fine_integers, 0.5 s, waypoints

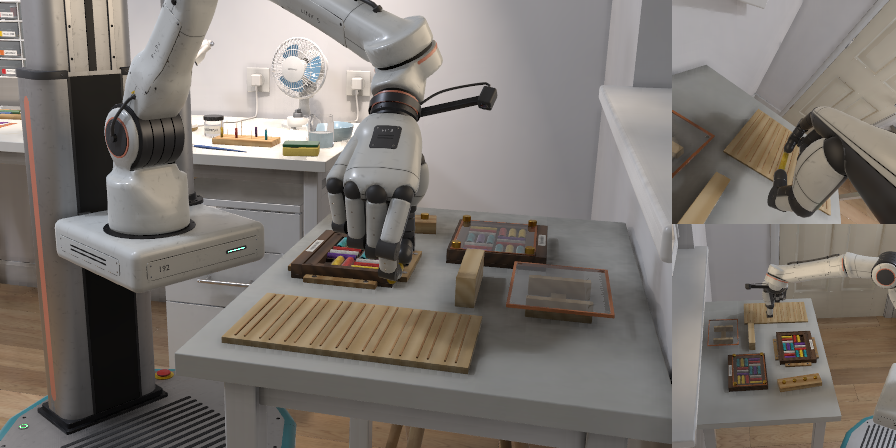R 741 -79 57, 2 1 -100, 49 -87 0, 20, tips 24 38 155, 24 95 157, 9 63 91, -14 58 82, -30 58 74. Base. Camera 1339 -787 377, -68 68 -27, 71 71 1
74090,-7895,5715,-30383,-7885,-271,2033,2433,3751,15465,2423,9484,15685,933,6343,9106,-1430,5819,8224,-3050,5798,7435,0,0,0

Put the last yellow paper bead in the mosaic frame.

62771,-4080,5662,-30345,-7989,15,528,2458,4401,15263,2502,8834,15420,934,6366,8900,-1416,6166,7878,-3041,5874,7262,8,2,9
